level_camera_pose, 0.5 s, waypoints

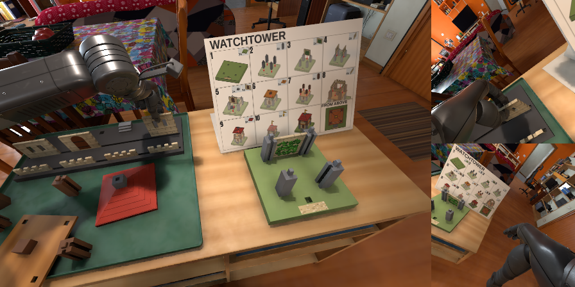R 471 113 101, 0 100 0, -5 0 100, 96, tips 15 -12 123, 21 106 124, 4 106 125, -13 107 122, -28 104 102. L -185 322 401, 0 100 0, 17 0 -99, 1, tips 14 -38 124, 25 -53 126, 6 -54 125, -9 -40 59, -21 -40 53. Base. Camera 420, -4 74 67, 100 6 0
R618528275500600500495500600096t500500500i500500500m500500500r500500500l500500500 L454580350500600500517500401001t500500500i500500500m500500500r500500500l500500500 B500500500

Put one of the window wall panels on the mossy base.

L458579349500600501510501401000t502482493i497510495m500509495r499499498l500499498
